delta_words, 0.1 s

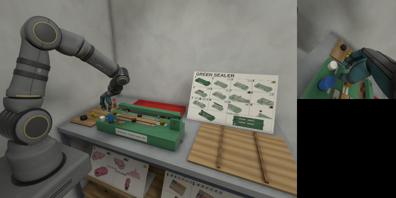R -227 313 719, -6 100 2, -81 -6 59, 22, tips 13 22 105, 20 57 105, 5 57 105. Base. Camera 437, -1 34 94, 100 3 0

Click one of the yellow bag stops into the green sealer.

R left 45 down 15 away 47 cw 18 tipright 1 open 7t500497500i500503500m500504500 B500500500
